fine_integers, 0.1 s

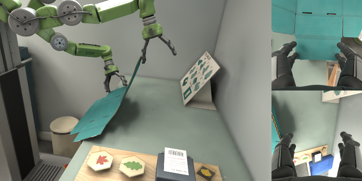R 712 36 1156, 36 0 -93, 93 0 36, 126, tips 18 -73 147, 18 74 147, -18 74 147, -18 -74 147. L 456 284 859, 43 -46 -78, -87 1 -48, 111, tips 18 64 147, 18 -64 147, -18 -64 146, -18 66 147. Base. Camera 727 -888 1381, -11 91 -41, 99 15 7
71212,3560,115624,20168,20207,3829,12610,1841,-7322,14685,1842,7359,14678,-1842,7375,14686,-1842,-7374,14670,45635,28449,85916,-19384,22165,-10411,11148,1843,6381,14675,1842,-6367,14655,-1842,-6444,14623,-1842,6575,14670,0,0,0

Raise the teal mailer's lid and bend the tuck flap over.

70549,3678,114485,20183,20230,3783,12610,1841,-7501,14600,1842,7322,14655,-1842,7337,14664,-1842,-7362,14675,46433,28289,84466,-21039,22941,-9281,11114,1843,6375,14678,1842,-6409,14659,-1842,-5863,14809,-1842,5734,14866,-3,2,2
